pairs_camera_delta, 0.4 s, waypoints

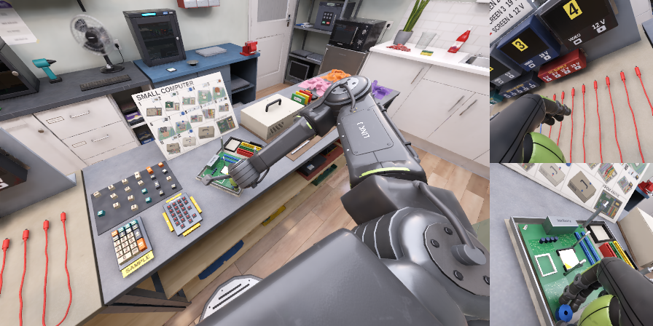R -38 84 640, -1 67 74, -21 -73 66, 16, tips 15 26 125, 24 57 126, 6 57 126, -10 41 66, -21 39 59. L -568 243 253, 0 67 74, 89 34 -31, 96, tips 15 12 123, 21 -106 124, 4 -106 125, -13 -107 122, -28 -104 102. Base. Head -28 48. Camera 571, 0 -67 -74

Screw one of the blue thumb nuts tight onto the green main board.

R: position x=+1 y=+1 z=+1 rotation rx=-0.1 ry=+23.4 rz=+25.9 grip=-16 thumb thumb_x=+2 thumb_y=+19 thumb_z=-5 index index_x=-2 index_y=-10 index_z=-4 middle middle_x=-1 middle_y=-8 middle_z=-4 ring ring_x=+0 ring_y=+0 ring_z=-3 little little_x=+0 little_y=+0 little_z=-3 | L: position x=+0 y=+0 z=+0 rotation rx=+0.0 ry=+0.0 rz=+0.0 | base forward=+0 left=+0 turn_left=+0.0
